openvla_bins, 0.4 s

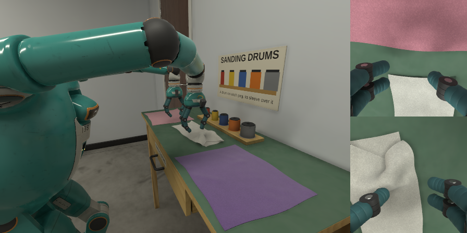R 83 44 684, 3 96 27, -94 12 -32, 46, tips 0 -32 145, 12 31 147, -12 31 146. L 1 -19 906, 4 96 27, 94 -13 32, 46, tips 0 32 145, 12 -31 146, -12 -31 146. Base. Camera 1160, -5 -96 -28

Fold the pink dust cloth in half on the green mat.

128 128 128 128 128 128 93 128 128 128 128 128 128 128 128 128 128 128 128 128 128 128 93 128 128 128 128 128 128 128 128 128 128 150 128
